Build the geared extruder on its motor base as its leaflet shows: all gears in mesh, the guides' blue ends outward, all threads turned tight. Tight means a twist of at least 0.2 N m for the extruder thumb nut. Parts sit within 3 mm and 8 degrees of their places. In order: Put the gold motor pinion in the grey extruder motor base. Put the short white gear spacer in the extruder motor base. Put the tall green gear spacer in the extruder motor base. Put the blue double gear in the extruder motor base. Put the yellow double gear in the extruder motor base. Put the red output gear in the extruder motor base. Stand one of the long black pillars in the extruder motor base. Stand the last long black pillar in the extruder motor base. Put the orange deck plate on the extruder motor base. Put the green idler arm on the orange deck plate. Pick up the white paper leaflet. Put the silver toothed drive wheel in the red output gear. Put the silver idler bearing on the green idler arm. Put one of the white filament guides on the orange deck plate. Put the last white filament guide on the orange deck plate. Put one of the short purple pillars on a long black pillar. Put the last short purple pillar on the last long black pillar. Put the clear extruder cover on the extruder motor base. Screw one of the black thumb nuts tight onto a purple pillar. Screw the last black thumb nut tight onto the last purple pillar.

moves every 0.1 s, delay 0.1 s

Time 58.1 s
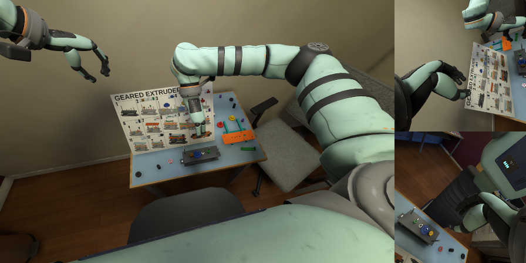C558 R500602317500600500521500402028t513519605i520559605m506560606e563551326 L435562332500600501441500420020t513477605i520444605m505444605e373528259 E487554

R514510514500521500500
R519514521500530501500t500497500
R522518525500536501500i500501500
R524519526500538500500
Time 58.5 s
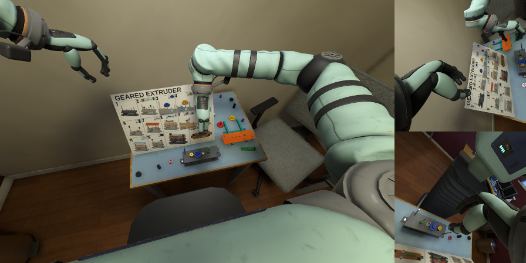C558 R506608324500600500484500401034t512516604i520563606m506563606e573555324 L435562332500600501441501420020t513477605i520444605m505444605e373528259 E487554

R523519526501537500500
R523519525501538500500
R522518525500538500500
R522519526500537500500
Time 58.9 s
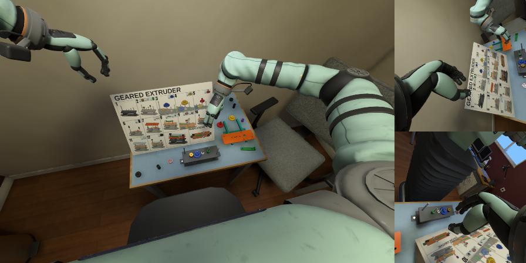C558 R518618338500600499427500432034t512516604i520563606m506563606e591561316 L435562332500600501441501420020t513477605i520444605m505444605e373528259 E487554

R523519526501537500500e524503484
R522518526501538500500e521501485
R522519526501538500500e518503486
R522519525501538500500e515503488
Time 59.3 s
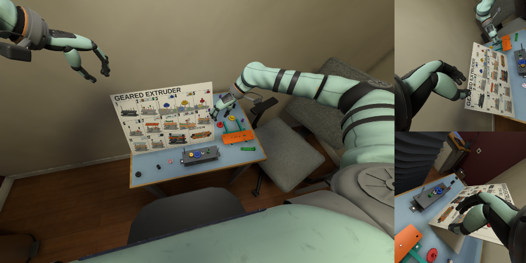C558 R526626349500600499403500477034t513516604i520563606m506563606e599563310 L435562332500600501441500420020t513477605i520444605m505444605e373528259 E487554

R522519525501538500500e512501490
R522519525501538500500e508500493
R521518526501537500500e504500496
R521519526500537500500e499498501
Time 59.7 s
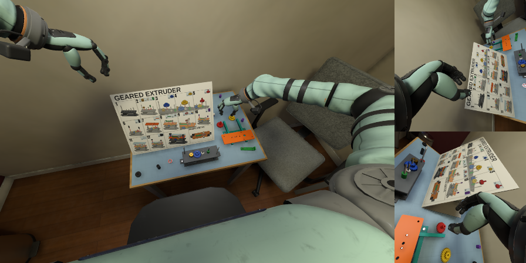C558 R538637362500600500409500541034t513516604i520563606m506563606e605563305 L435562332500600501441500420020t513477605i520444605m505444605e373528259 E487554

R521519525500538500500e496498504
R521519525501538500500e495508502 L500499499
R520520525501537500500
R517526522501533500500
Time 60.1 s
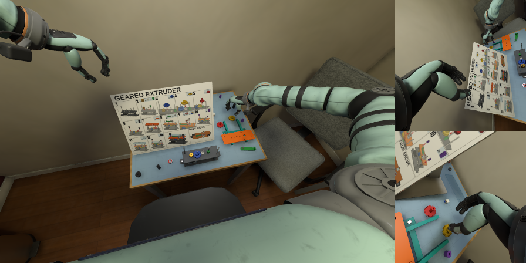C558 R547645372499600499441500580034t513516604i520563606m506563606e604564306 L435562332500600501441500420020t513477605i520444605m505444605e373528259 E487554

R514532517501526499500
R508532510501516499500
R503526504501507499500
R500515500
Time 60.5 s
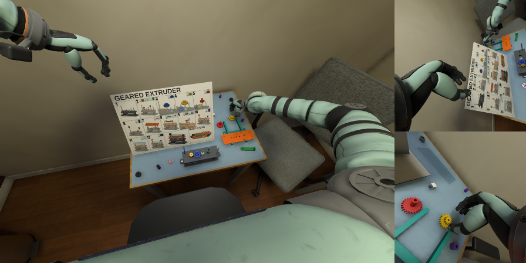C558 R552660379499600500471500596034t513516604i520563606m506563606e598578305 L435562332500600501441500420020t513477605i520444605m505444605e373528259 E487554

hold
hold
hold
hold
hold
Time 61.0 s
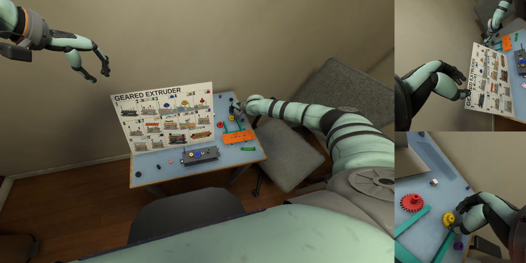C558 R552661379500600500471500596034t513516604i520563606m506563606e597580305 L435562332500600501441500420020t513477605i520444605m505444605e373528259 E487554

R499498500
R498498500
hold
hold
hold
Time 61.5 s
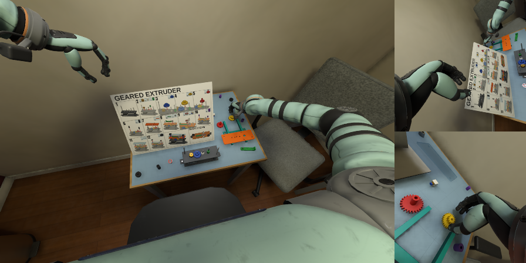C558 R552661379500600500471500596034t513516604i520563606m506563606e597580305 L435562332500600501441500420020t513477605i520444605m505444605e373528259 E487554

R500503498500501500500t500505500i500494500m500494500
R500508498
R500509499t500505500i500494500m500494500
R500508499t500505500i500493500m500494500
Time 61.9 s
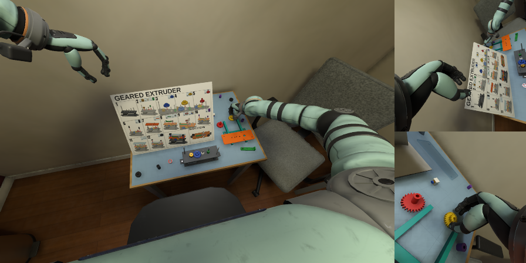C558 R552664379500600500471500596026t513520605i520558606m506558606e596581305 L435562332500600501441500420020t513477605i520444605m505444605e373528259 E487554

R500504499t500504500i500494500m500494500
Rt500504500i500493500m500494500
Rt500504500i500493500m500494500
Rt500499500m500494500
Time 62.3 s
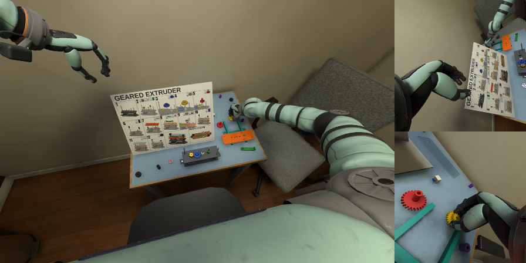C558 R552666379500600500471500596016t513523605i520551606m506552606e595583305 L435562332500600501441500420020t513477605i520444605m505444605e373528259 E487554

Rt500504499i499497499m500498499
Rt501512496i499495497m499496497
Rt502519494i499494497m499495496
Rt502519494i499493497m499494497
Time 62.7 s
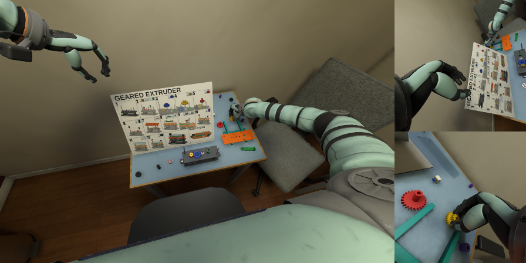C558 R552666379500600500471500596013t512524604i520549606m505550605e595583305 L435562332500600501441500420020t513477605i520444605m505444605e373528259 E487554

R500497498t502517495i498491497m500493497
R498486496
R495476492
R487472480
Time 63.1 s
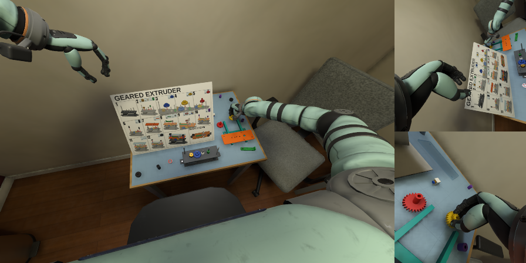C558 R551661377500600500471500596012t513525604i520550606m505550605e598580304 L435562332500600500441500420020t513477605i520444605m505444605e373528259 E487554

R478472469499501501500
R474474465499502501500
R473475463e508496496
R473476463500501500500e505496498
